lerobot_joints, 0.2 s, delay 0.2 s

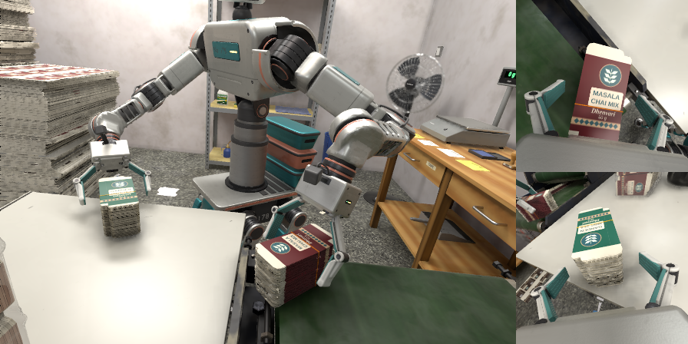R joints 65 -6 -72 57 -100 43 -61, 596 279 26, 5 87 -50, 100 -6 0, 144. L joints 143 134 -121 112 98 -91 13, 349 698 48, 44 3 -90, 5 -100 0, 144. Torso joints 196. Camera 673 1030 413, -52 -76 -38, -84 53 9
{"right_j1.pos": 65.5, "right_j2.pos": -6.0, "right_j3.pos": -72.3, "right_j4.pos": 57.1, "right_j5.pos": -100.2, "right_j6.pos": 43.3, "right_j7.pos": -61.4, "right_grip.pos": 100, "left_j1.pos": 142.6, "left_j2.pos": 134.3, "left_j3.pos": -120.8, "left_j4.pos": 112.3, "left_j5.pos": 97.5, "left_j6.pos": -90.9, "left_j7.pos": 13.1, "left_grip.pos": 100, "t1.pos": 196.0}

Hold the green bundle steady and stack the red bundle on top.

{"right_j1.pos": 65.5, "right_j2.pos": -5.9, "right_j3.pos": -72.4, "right_j4.pos": 57.2, "right_j5.pos": -100.2, "right_j6.pos": 43.2, "right_j7.pos": -61.2, "right_grip.pos": 72, "left_j1.pos": 142.6, "left_j2.pos": 134.4, "left_j3.pos": -120.8, "left_j4.pos": 112.3, "left_j5.pos": 97.5, "left_j6.pos": -90.8, "left_j7.pos": 13.1, "left_grip.pos": 72, "t1.pos": 195.9}
